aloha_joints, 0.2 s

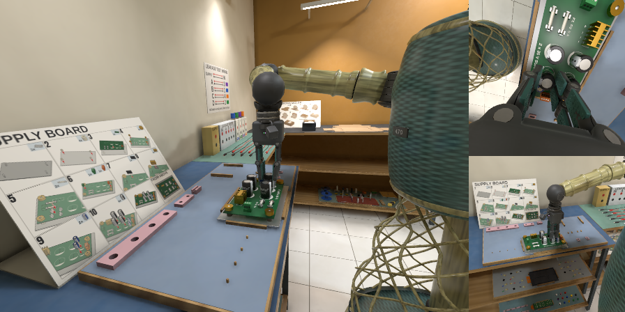R joints 103 28 79 120 -83 -80 14, 575 37 98, 0 0 -100, 97 -26 0, 27. Torso joints 561. Base. Camera 627 648 300, 7 -97 -24, -100 -6 -5
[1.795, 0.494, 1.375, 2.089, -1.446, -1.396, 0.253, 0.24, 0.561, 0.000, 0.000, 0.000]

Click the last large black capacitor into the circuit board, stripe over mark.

[1.792, 0.492, 1.370, 2.089, -1.451, -1.392, 0.254, 0.00, 0.561, 0.000, 0.000, 0.000]
